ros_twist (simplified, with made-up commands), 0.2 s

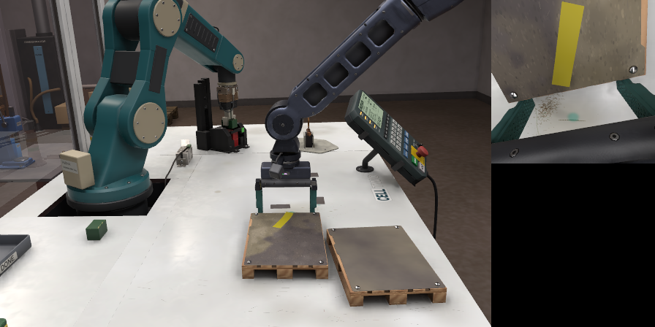R 705 544 23, 0 1 -100, 71 70 1, 110. Camera -25 1267 482, 73 -61 -31, -65 -76 -5

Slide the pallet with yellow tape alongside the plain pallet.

twist: {linear: {x: -0.123, y: 0.130, z: 0.000}, angular: {x: 0.00, y: 0.00, z: 0.04}}
gripper: {position: 0.110}
